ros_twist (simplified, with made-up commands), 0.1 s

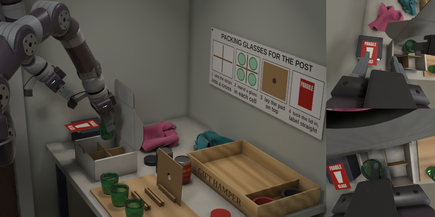R 509 122 139, 31 7 -95, -4 -100 -8, 8. L 438 275 205, 65 -6 -75, -9 -100 1, 57. Base. Camera -139 -1389 838, 46 81 -36, 87 -49 1

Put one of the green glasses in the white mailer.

right_twist: {linear: {x: 0.001, y: 0.014, z: -0.002}, angular: {x: 0.00, y: 0.00, z: 0.00}}
right_gripper: {position: 0.000}
left_twist: {linear: {x: 0.000, y: 0.000, z: 0.000}, angular: {x: 0.00, y: 0.00, z: 0.00}}
left_gripper: {position: 0.057}
cmd_vel: {linear: {x: 0.000, y: 0.000}, angular: {z: 0.00}}
